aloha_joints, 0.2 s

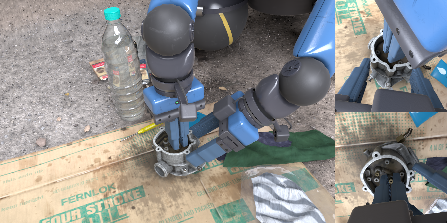R joints -15 38 34 0 -72 144, 606 -74 66, 0 0 -100, -78 63 0, 7. L joints -11 30 31 61 -50 -97, 595 -40 56, 24 -73 -64, -95 -31 0, 66. Torso joints 20. Camera 1003 143 491, -68 -40 -62, -44 89 -9
[-0.201, 0.520, 0.538, 1.057, -0.866, -1.698, 0.71, -0.263, 0.669, 0.588, -0.002, -1.256, 2.515, 0.08, 0.020]

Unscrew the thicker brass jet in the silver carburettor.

[-0.201, 0.522, 0.534, 1.056, -0.867, -1.701, 0.60, -0.265, 0.665, 0.597, -0.002, -1.261, 2.124, 0.00, 0.020]
